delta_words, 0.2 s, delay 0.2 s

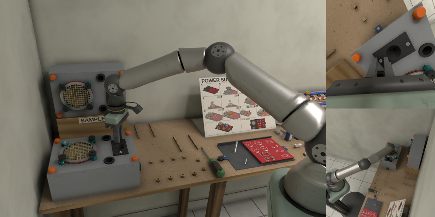R -154 533 792, 0 100 0, -25 0 -97, 16. Base. Camera 670, 2 45 89, 100 -4 0

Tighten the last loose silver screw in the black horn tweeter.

R right 0 tipaway 0 close 16 B500500500
